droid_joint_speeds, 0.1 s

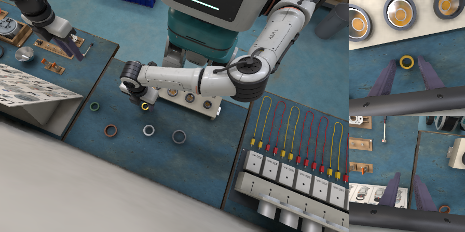R joints 114 79 -104 114 -82 96 -145, 380 -386 162, 0 0 -100, 0 100 0, 32. L joints 95 -8 -110 77 -80 71 -99, 413 -98 24, 0 0 -100, 1 100 0, 52. Torso joints 335. Base. Camera 600 97 720, -27 -8 -96, -41 91 4

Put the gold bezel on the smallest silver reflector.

[0.00, 0.00, 0.00, 0.00, 0.00, 0.00, 0.00, 0.75, -0.01, -0.01, 0.00, -0.02, 0.00, 0.00, -0.01, 0.59, 0.000, 0.000, 0.000, 0.00]
